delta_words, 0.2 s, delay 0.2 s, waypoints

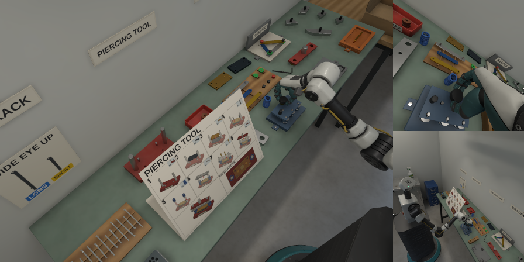R 333 842 747, -1 100 -1, -61 0 79, 26, tips 14 27 124, 24 67 125, 6 68 125, -9 41 57, -21 41 52. Base. Camera 917, -2 82 58, 100 2 0

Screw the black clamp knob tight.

R left 2 near 1 cw 53 tipright 1 close 15t504527491i498485496m500484494r499502499l500501499 B500500500
